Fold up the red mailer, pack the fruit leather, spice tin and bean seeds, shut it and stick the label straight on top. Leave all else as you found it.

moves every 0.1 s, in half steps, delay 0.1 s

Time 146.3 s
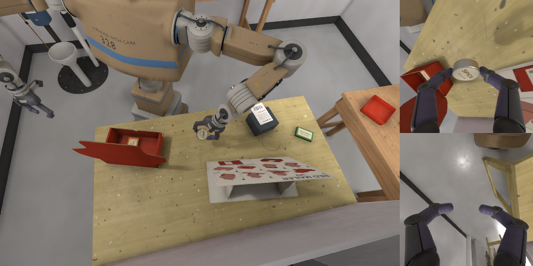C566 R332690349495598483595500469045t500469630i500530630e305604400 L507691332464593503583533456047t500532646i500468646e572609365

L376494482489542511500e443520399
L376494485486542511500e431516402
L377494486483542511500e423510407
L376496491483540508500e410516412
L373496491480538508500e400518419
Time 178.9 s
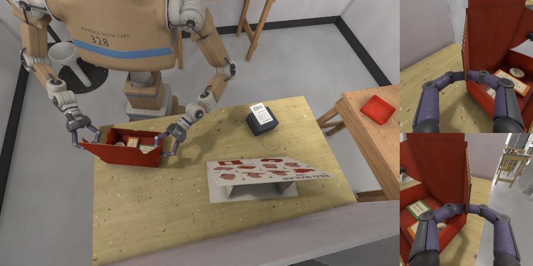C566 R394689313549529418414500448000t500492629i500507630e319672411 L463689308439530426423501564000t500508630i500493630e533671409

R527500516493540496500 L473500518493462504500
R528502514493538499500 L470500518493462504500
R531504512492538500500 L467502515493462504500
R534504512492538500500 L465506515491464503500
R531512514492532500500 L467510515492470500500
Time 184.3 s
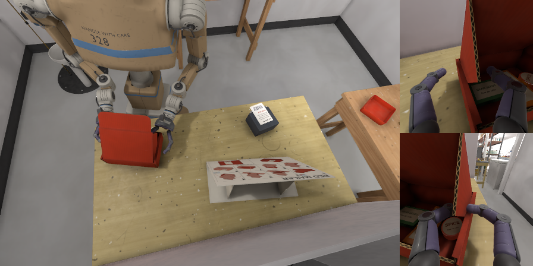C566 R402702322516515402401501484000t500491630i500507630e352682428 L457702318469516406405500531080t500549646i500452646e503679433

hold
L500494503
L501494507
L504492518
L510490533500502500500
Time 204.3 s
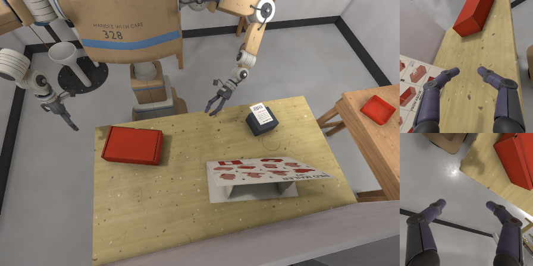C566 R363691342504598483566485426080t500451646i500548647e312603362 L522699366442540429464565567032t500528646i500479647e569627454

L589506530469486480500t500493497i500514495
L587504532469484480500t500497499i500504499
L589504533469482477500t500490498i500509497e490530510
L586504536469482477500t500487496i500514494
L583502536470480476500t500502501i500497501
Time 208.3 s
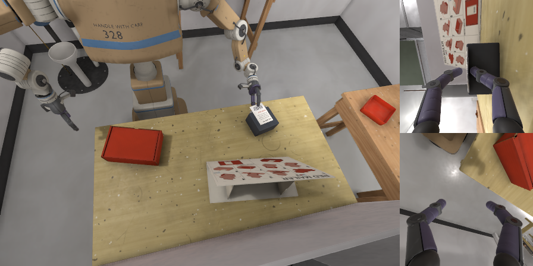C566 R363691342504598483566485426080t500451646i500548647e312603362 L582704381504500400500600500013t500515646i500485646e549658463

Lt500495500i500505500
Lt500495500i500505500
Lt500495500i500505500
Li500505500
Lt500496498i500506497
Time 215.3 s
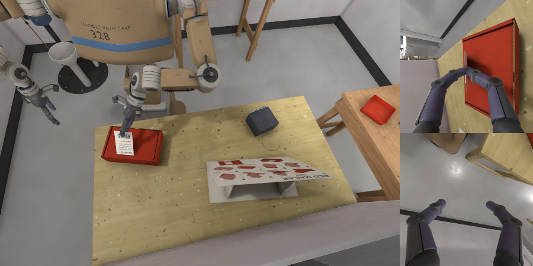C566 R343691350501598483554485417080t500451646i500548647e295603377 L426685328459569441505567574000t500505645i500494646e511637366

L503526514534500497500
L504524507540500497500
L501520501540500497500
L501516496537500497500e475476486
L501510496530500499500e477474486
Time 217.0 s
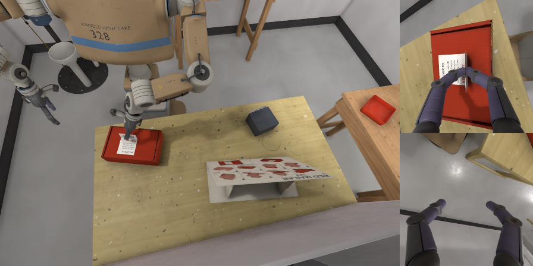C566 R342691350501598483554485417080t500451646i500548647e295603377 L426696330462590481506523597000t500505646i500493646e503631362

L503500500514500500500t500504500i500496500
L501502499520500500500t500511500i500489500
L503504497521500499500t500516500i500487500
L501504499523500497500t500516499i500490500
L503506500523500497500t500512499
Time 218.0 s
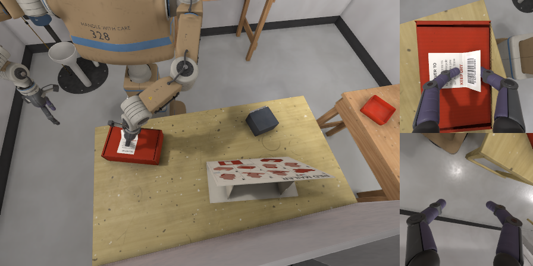C566 R342691350501598483554485417080t500451646i500548647e295603377 L426699330463592510507492599032t500528645i500480646e490625360

L501504501503500500500t500501500i500502500e484490498
Lt500494498i500510497
L501504504t500487496i500518494
Lt500484495i500520492
Lt500487497i500515494
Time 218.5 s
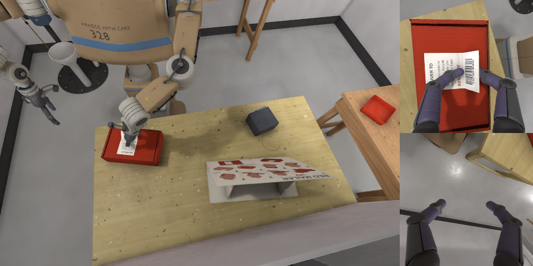C566 R342691350501599483554485417080t500451646i500548647e295603377 L426700330463592512507489599014t500521644i500491643e487623359

Lt500509501i500499500
Lt500513503
Lt500513503
Lt500514502i500498501
Lt500514501
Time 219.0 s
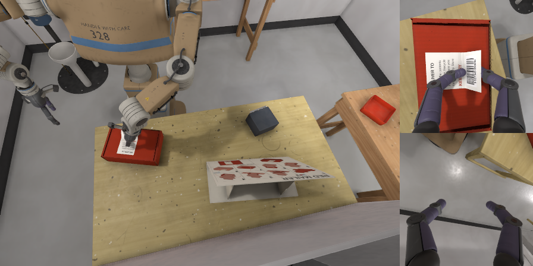C566 R342691350501599483554485417080t500451646i500548647e295603377 L426700329463592512507490599021t500529645i500492642e487623359

Lt500514501
Lt500514500
Lt500514499
Lt500514499
Lt500514498
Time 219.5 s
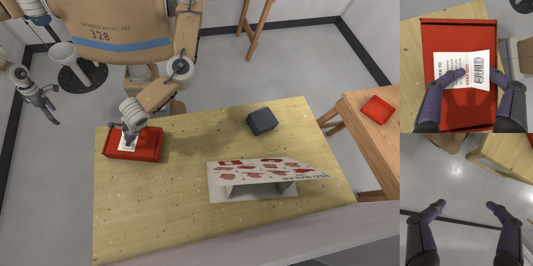C566 R342691350501598483554485417080t500451646i500548647e295603377 L426700330463592512507490599043t500551646i500491642e487623359

Lt500509499
Lt500504500
Lt500499501
hold
Lt500499501
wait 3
L504488513
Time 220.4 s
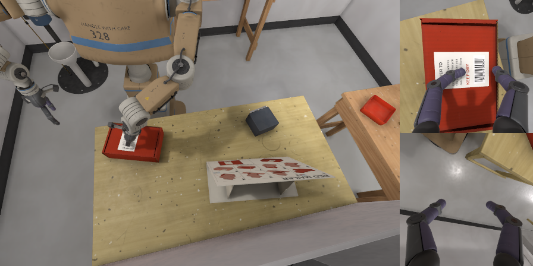C566 R342691350501598483554485417080t500451646i500548647e295603377 L426700330463592512507490599052t500560646i500491642e487623359

L503478517497500500500e517488494
L501478504494500500500e511478494
L500482486493502501500e494482497
L500492469490502501500
L500502460489500500500
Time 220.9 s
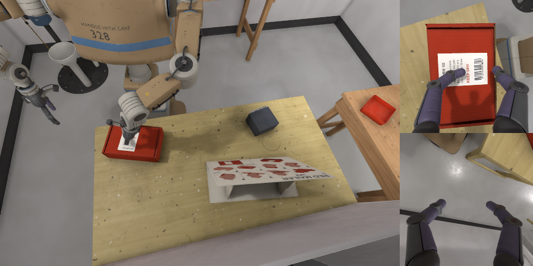C566 R342691350501598483554485417080t500451646i500548647e295603377 L426696328463592509508494600052t500560646i500491642e490620359

L500512472489500500500
L500518492490500501500
L503518503490500501500
L504514504
L501508504496500501500
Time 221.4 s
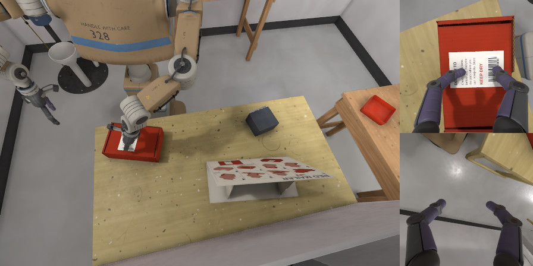C566 R342691350501598483554485417080t500451646i500548647e295603377 L425700323462593500508503600053t500560646i500491642e489622359

Lt500502500
Lt500502501
Lt500501501
hold
L503510506499500499500t500502501
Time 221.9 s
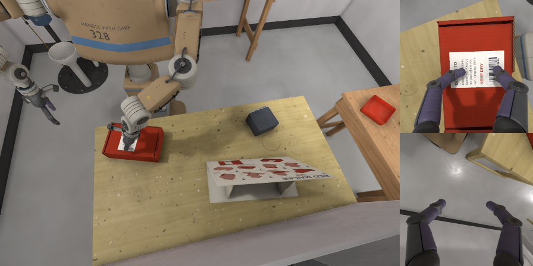C566 R342691350501598483554485417080t500451646i500548647e295603377 L426700323462593501508502600053t500561646i500491642e489622359

L501512504501500499500
L501512504501500499500t500504500
Lt500505498
hold
Lt500502497
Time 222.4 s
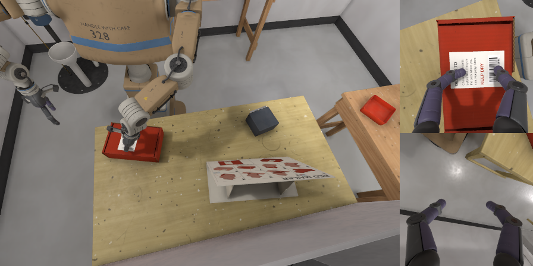C566 R342691350501598483554485417080t500451646i500548647e295603377 L425701322463593503508499600055t500564646i500492641e486622359

L503504509
L504484510t500499500i500500501
L507464513499500501500t500500502i500499501
L518446527490500507500i500486502
L534436546481500515500t500495501i500472504
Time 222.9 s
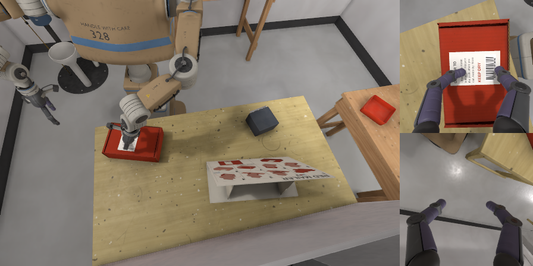C566 R342691350502599483554485417080t500451646i500548647e295603377 L426696324462592501508502600057t500565645i500491642e490621359

L549434561474500520500t500490501i500473504
L555438570473500524500t500487500i500480502
L549446567474500522500t500487500e614530553
L542454557479502518500t500488500i500495500
L528468540486502511500t500490500
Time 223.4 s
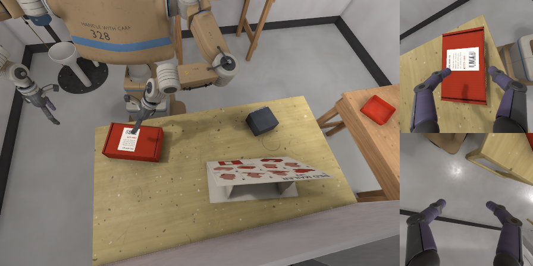C566 R343691350502598483554485417080t500451646i500548647e295603378 L438681339447582480504526596072t500550646i500461646e524626367

L518480527491500508500
L508490514
hold
hold
hold
hold
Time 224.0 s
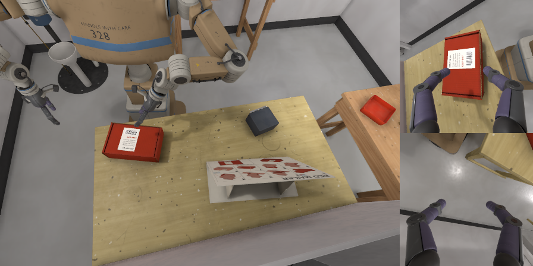C566 R342691350501598483554485417080t500451646i500548647e295603377 L441677343442578476503532595065t500542646i500460646e533628373

hold
L500498500
hold
hold
hold
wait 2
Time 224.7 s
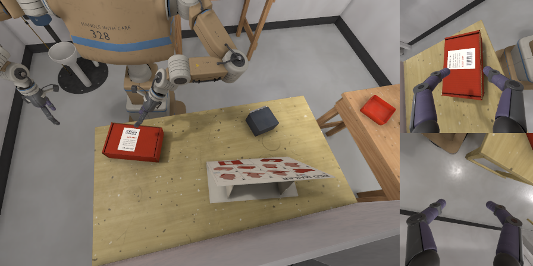C566 R343691350501598483554485417080t500451646i500548647e295603377 L441677343442578476503532595065t500542646i500460646e533628373

hold
hold
hold
hold
hold
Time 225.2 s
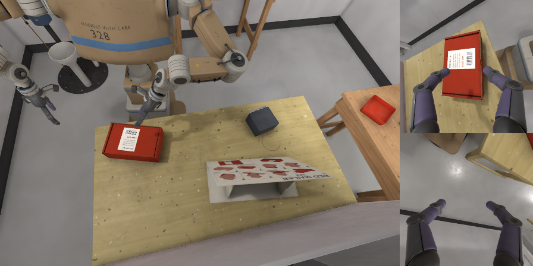C566 R343691350501598483554485417080t500451646i500548647e295603377 L441677343442578476503532595065t500542646i500460646e533628373

done
